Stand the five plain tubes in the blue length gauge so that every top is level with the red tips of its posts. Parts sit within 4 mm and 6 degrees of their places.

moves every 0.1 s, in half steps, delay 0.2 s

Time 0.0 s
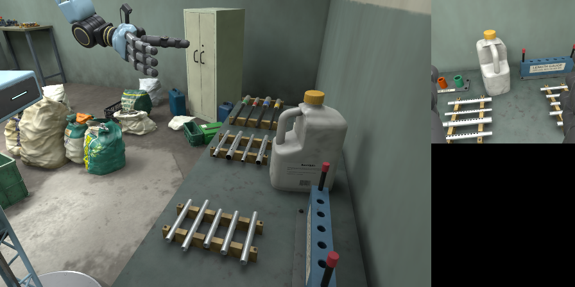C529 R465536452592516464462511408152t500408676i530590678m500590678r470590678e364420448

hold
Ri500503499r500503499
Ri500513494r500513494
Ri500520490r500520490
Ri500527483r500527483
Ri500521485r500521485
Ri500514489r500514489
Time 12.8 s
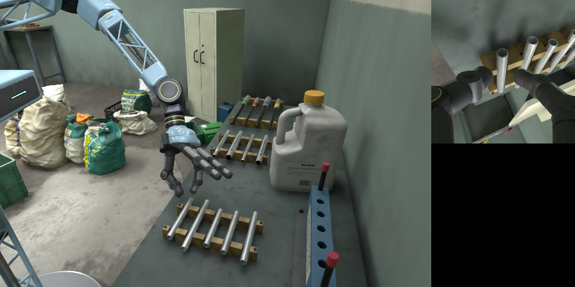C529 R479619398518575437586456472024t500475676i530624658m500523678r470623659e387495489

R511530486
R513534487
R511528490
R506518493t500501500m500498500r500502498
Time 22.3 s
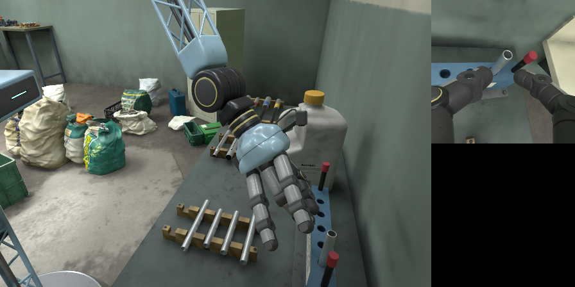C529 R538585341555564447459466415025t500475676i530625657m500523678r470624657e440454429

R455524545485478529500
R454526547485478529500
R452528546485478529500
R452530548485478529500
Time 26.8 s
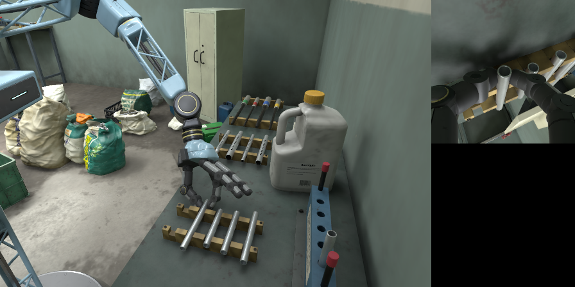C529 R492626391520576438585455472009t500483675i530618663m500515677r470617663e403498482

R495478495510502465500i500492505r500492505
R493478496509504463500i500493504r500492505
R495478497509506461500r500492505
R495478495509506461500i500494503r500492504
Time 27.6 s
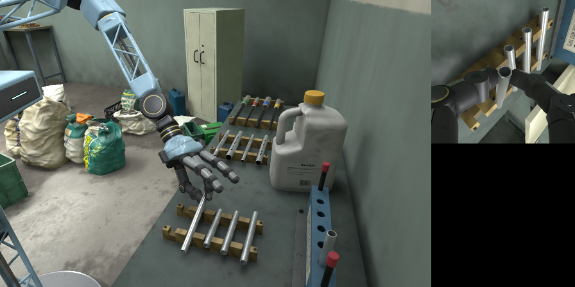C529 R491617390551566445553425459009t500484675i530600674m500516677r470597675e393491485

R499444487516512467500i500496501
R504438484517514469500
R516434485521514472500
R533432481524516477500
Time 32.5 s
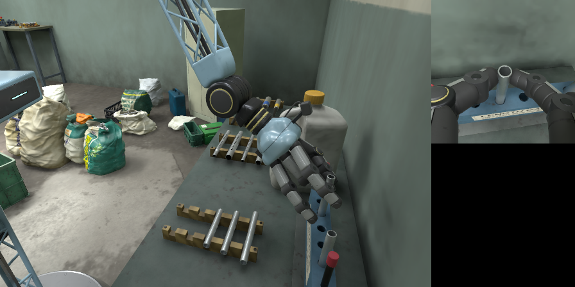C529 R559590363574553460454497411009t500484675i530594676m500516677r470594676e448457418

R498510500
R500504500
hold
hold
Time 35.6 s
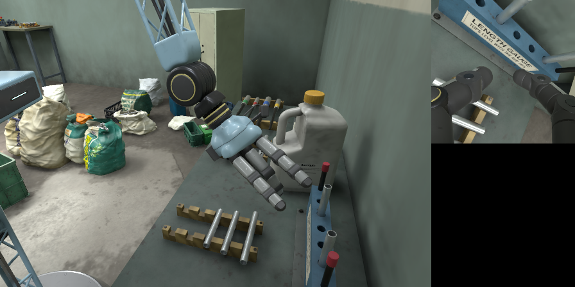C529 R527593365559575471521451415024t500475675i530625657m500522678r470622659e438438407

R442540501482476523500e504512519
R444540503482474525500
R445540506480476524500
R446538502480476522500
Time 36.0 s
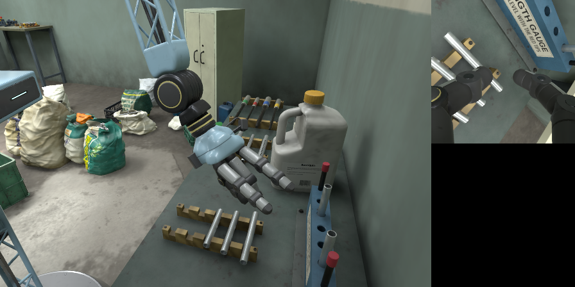C529 R515602366552580471544446428024t500475675i530625657m500522678r470622659e439440411

R450536503482476523500
R452534501482476523500
R456532502482476525500
R460530503480476524500
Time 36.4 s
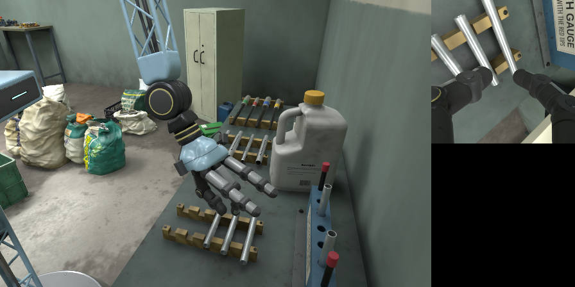C529 R504610367544584469564446445024t500475675i530625657m500522678r470622659e438446421

R467526503480478522500
R470524503483480519500
R477516501488484516500
R485510501491490510500
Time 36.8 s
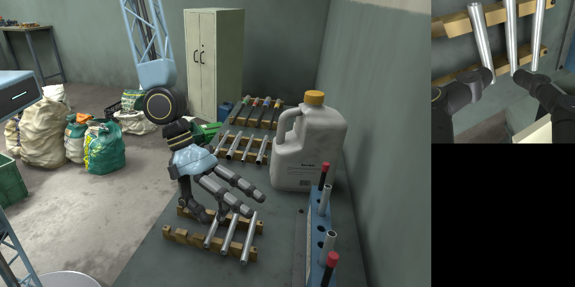C529 R496616367536586464580452465024t500475675i530625657m500522678r470622659e437453432

R494504499495494505500
hold
R500500500
hold
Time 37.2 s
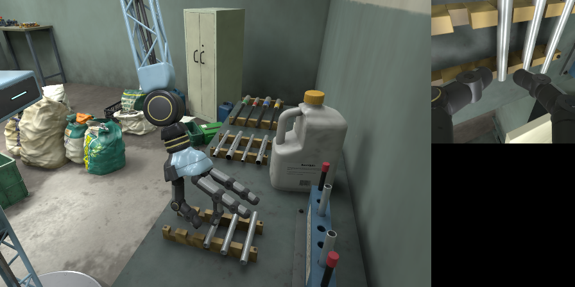C529 R493618368533586462586456473024t500475675i530625657m500522678r470622659e436455436

hold
R506510501
R510520502500502502500
R516530504
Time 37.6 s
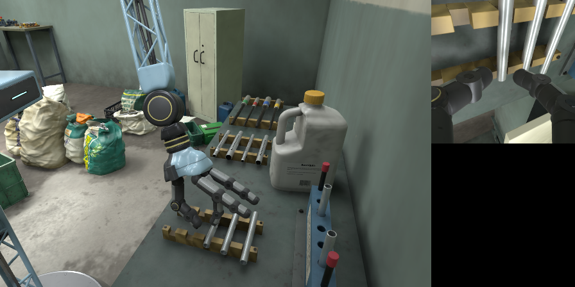C529 R493618368533586462586456473024t500475675i530625657m500522678r470622659e436456436

R518534502
R515530499
R507520496m500498500r500502498
R503508497t500504501m500494500
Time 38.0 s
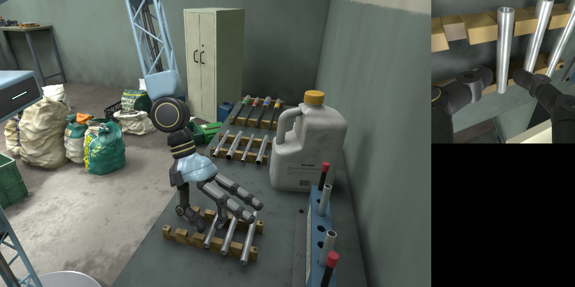C529 R496624368531587461586457473024t500475675i530625657m500522678r470622659e439463438

R499502496
R499500496t500504500
Rt500502499m500497499
Rt500505498i500497503m500492497r500501499
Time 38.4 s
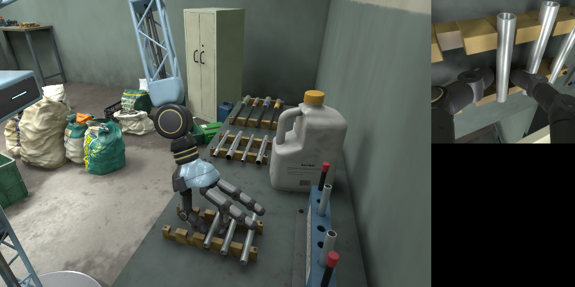C529 R497626368532587461586456473017t500478676i530625657m500518678r470621660e441464437

R500500500t500503500i500500501m500499500r500503497
Rt500503500i500499501m500496499r500503497
Rt500505498i500497502m500492497r500500499
Rt500506497i500492506m500489495r500496503
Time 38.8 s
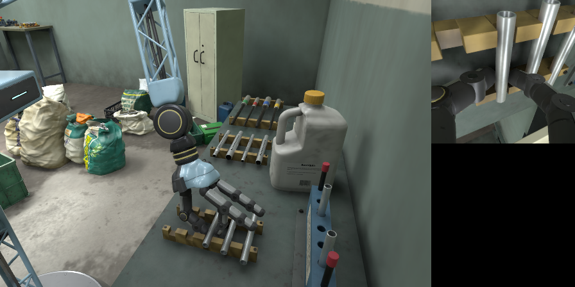C529 R497626367532587461586456473013t500479676i530624658m500516678r470620661e441464437

R501500504t500505498i500491507m500492497r500494505
R504500511t500503499i500497502m500495498
R506500520t500501500i500505497m500498500r500502498
R507498522t500500501i500509493m500501500r500505496
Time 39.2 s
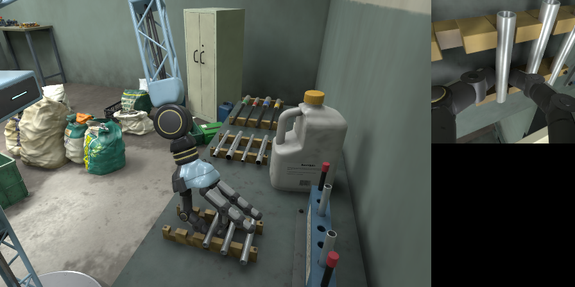C529 R497626368532587461586456473012t500480675i530611668m500515677r470613667e440464437

R504498517t500499500
Ri500503497m500501500
R499494504t500499500i500502499m500501500
R495486503t500497500m500503500
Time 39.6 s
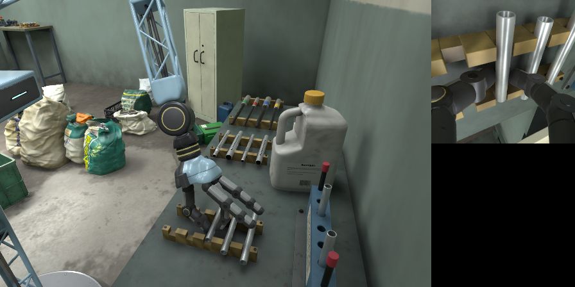C529 R498626372532587461586456473015t500479676i530618663m500516678r470614666e438465441

R486468507t500495500m500504500
R481456512498502501500t500497500i500502499m500505500r500505496
R488462524493504503500i500503497r500507495
R500482535487506503500i500504497
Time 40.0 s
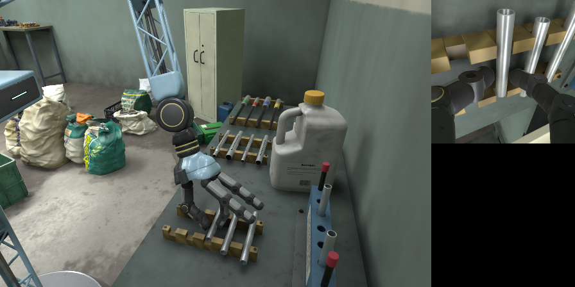C529 R496622373532587461586456473021t500475676i530619662m500520678r470615665e434460443

R509494541485508505500i500504496r500506495
R512496544482510506500r500505496
R517496549478510505500
R519502558476510507500r500501499e426616600
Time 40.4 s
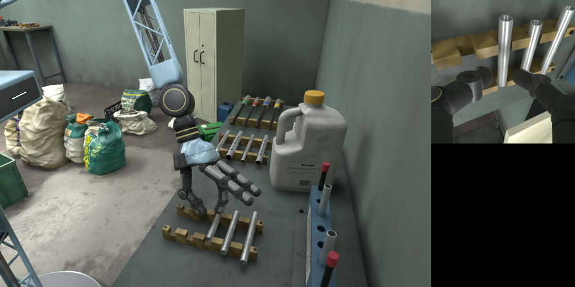C529 R496618380527584453586457472024t500475676i530623659m500522678r470623659e421470462

R519504552478510505500e445598569
R515508532485508505500e465580545
R509506514491504502500r500502498e482550525
Re491520510
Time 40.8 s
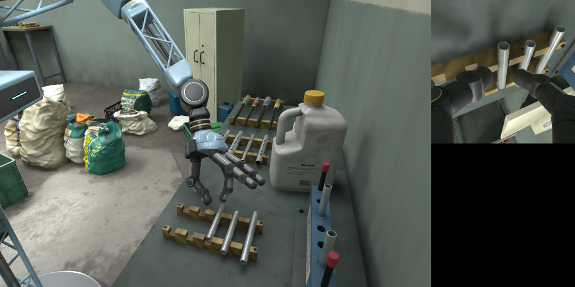C529 R500618390519577439586457472024t500475676i530624657m500522678r470623659e409490477

hold
hold
R503510495
R507522489500498498500e508522500
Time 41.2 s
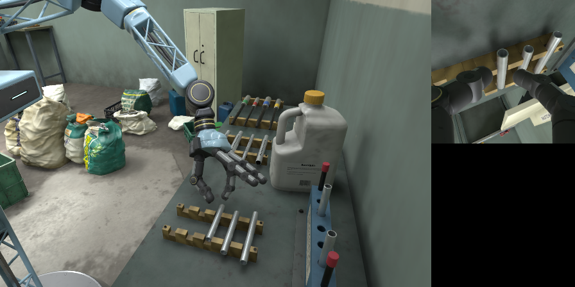C529 R500619391518576437586457472024t500475676i530624657m500522678r470623659e408493479

R510532484e507540504
R512534484500498500500e512540501
R511528490
R508518494t500502500m500498500r500502498
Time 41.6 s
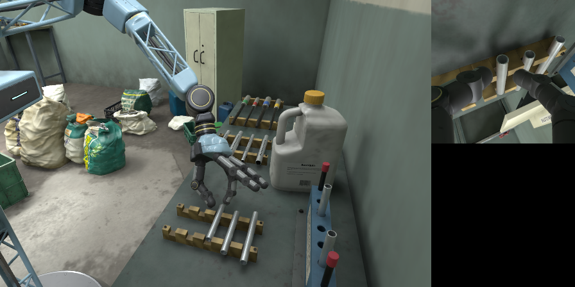C529 R502623389519576437586456473024t500475676i530624657m500522678r470623659e410499479

R503508497t500506500m500495500
R501502496
Rt500505500m500495500
Rt500501500m500495500
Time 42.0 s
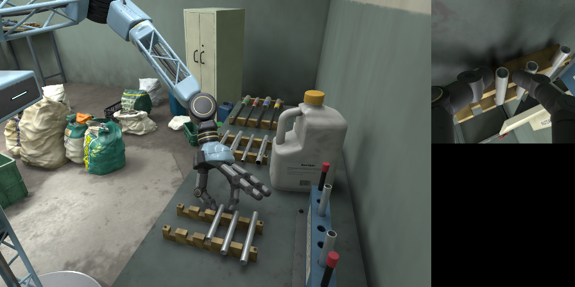C529 R503627388519576437586456473018t500478676i530624657m500520678r470622659e412501478

Rm500495500
Rt500502499m500499499
R498498500500500498500t500512496i500497503m500486494r500501499
R498496500501500494500t500521491i500494505m500472486r500497502
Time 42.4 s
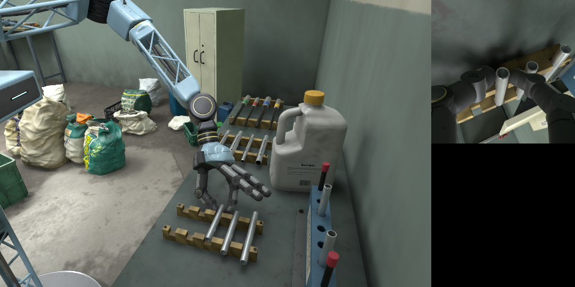C529 R503627387519576437586456473013t500479676i530624657m500516679r470622659e412501478

R498494500505500489500t500527487i500493506m500463479r500493505
R499490498507500479500i500492506r500492506
R495484497509502471500i500492506m500463479r500495504
R495480497508504467500i500492506r500498501
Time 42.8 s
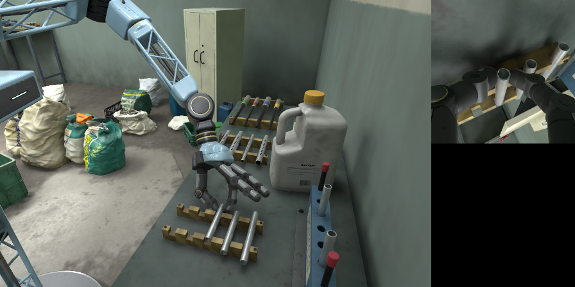C529 R503626387523576439583452472009t500483675i530618662m500515677r470613667e410499479

R495478495509504463500i500492505
R495478495509504463500i500492505
R493478494511506463500i500492505r500502498
R493476494511508463500i500492505
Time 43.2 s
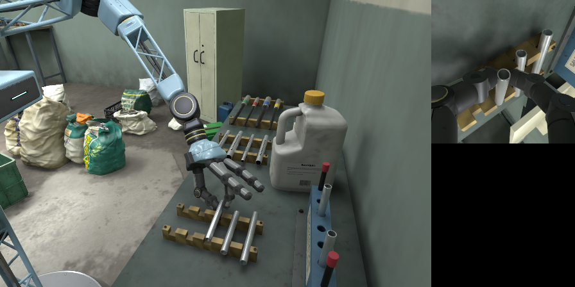C529 R503622387540571443568435467009t500483675i530608669m500515677r470605672e405495481

R496472493511508463500t500524489i500492504
R496464493512510464500
R494456490514512464500
R496450489516512467500i500497501
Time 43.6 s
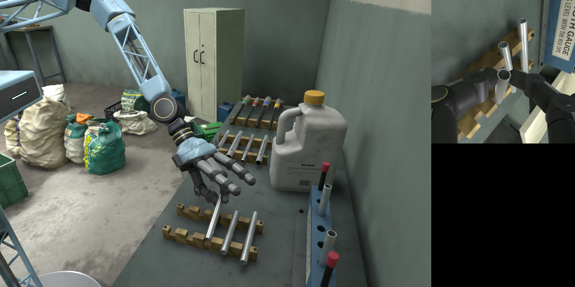C529 R502616386555563445547423458009t500483675i530599675m500515677r470602674e402491482

R499446487517514471500
R510448484518520477500
R520452484518526484500
R530458484517530488500
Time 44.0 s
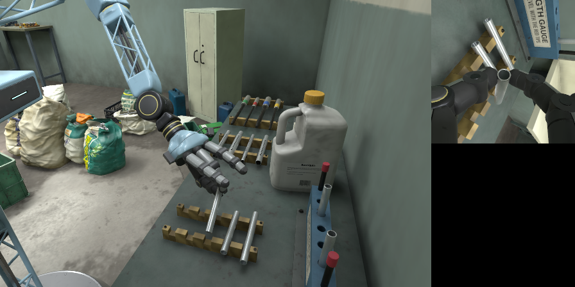C529 R501606383563557447524420445009t500483675i530595676m500515677r470602674e403481478

R537464480517532490500
R546468478516532491500
R552468477516534491500e481608537
R554468478515534489500e491622529
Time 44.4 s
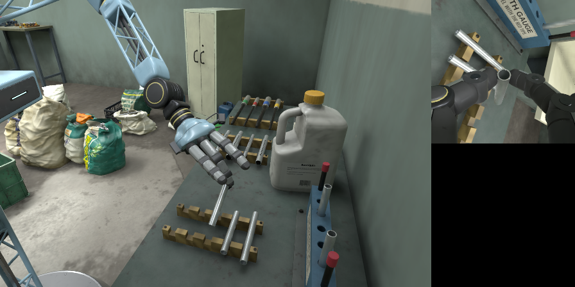C529 R508597379556558441504427432009t500483675i530595676m500515677r470602674e400488482

R555468474511534486500e509616512
R556470472509534486500e525600498
R557470468510532484500e538586488
R559472468510532482500e543574481
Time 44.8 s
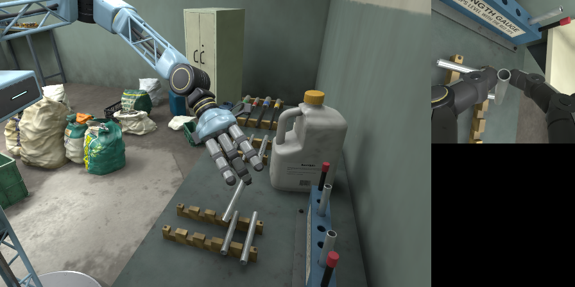C529 R519591374545561435480435426009t500483675i530595676m500515677r470602674e401510485

R558472470508532481500
R556476470506532481500
R556472472507530477500
R552476471507528477500
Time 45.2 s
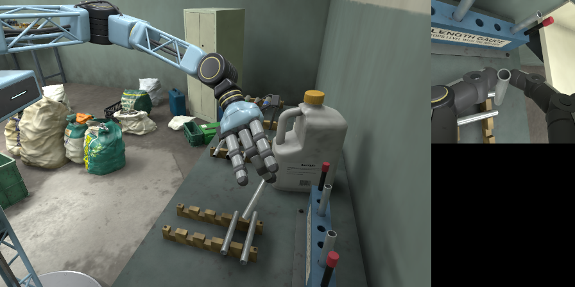C529 R531585367536560429455444430009t500483675i530595676m500515677r470602674e411525480

R551478473507528477500
R549482476508528475500
R545484475506528473500
R540488476506526473500
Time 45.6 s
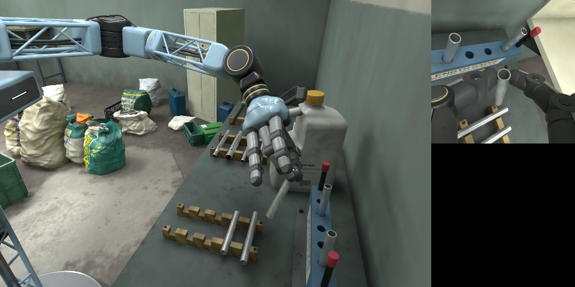C529 R541580362530559425433457440009t500483675i530595676m500515677r470602674e421532472

R539492480506526473500m500462478r500506496
R535496481506526473500
R533498483507524471500
R528502484506522473500
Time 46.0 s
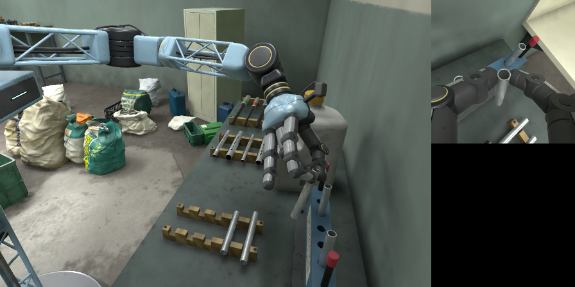C529 R550578357526557422415474454009t500483675i530595676m500515677r470602674e429539465

R524504487508520475500
R516506491506516481500
R510502494503510486500
R505502497
